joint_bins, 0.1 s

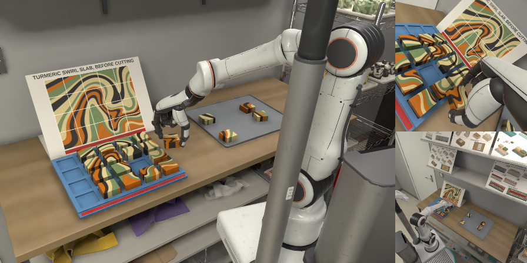R joints -27 -11 131 9 29 -33, 459 255 91, 0 -2 -100, 77 64 -1, 44, tips 21 21 176, 22 110 178, 9 63 94, -14 59 84, -31 58 76. Torso joints 461. Base. Camera -507 507 724, 80 -29 -52, -32 -95 4

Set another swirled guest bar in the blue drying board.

120 135 122 138 130 111 53 128 128 128 128 128 128 128 128 128 128 128 128 128 128 128 128 128 128 128
